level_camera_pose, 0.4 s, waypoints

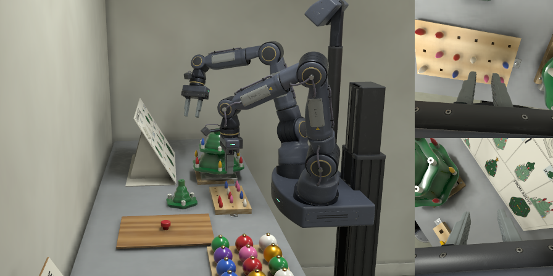R -67 460 2142, -17 91 -37, -91 0 42, 42. L 76 567 1715, 0 100 0, -17 0 99, 24. Base. Camera 1524, 0 26 97, 100 0 0
R483615786483591463409500542042 L519642679500600500483500599024 B500500500

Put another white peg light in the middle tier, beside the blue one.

L519656673500600500491500600024
